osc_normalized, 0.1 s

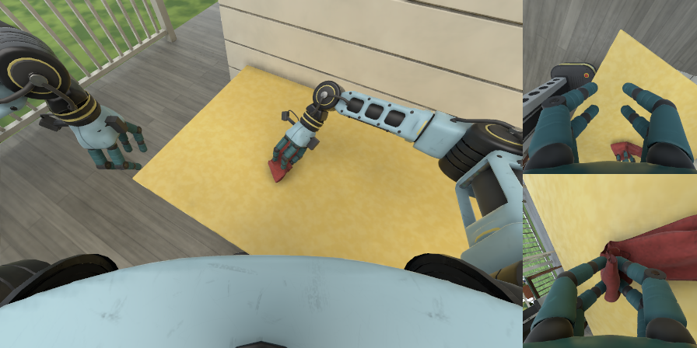R 426 -64 844, -36 48 -80, 48 -64 -60, 6, tips 19 -10 131, 19 11 131, -19 15 132, -19 -8 130. L 362 308 970, 0 0 -100, 100 0 0, 32, tips 18 25 131, 19 -24 131, -19 -24 131, -19 24 131. Base. Head 0 62. Camera 118 1 1343, 47 0 -88, 0 -100 0

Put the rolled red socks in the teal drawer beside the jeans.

[0.012, -0.016, -0.005, -0.079, -0.058, 0.000, 0.22, 0.000, -0.023, -0.003, 0.000, 0.015, 0.001, 0.000, 0.017, -0.002, 0.000, -0.020, -0.002, 0.000, 0.000, 0.000, 0.000, 0.000, 0.000, 0.41, 0.000, 0.000, 0.000, 0.000, 0.000, 0.000, 0.000, 0.000, 0.000, 0.000, 0.000, 0.000, 0.000, 0.000, 0.000, 0.000, 0.000]
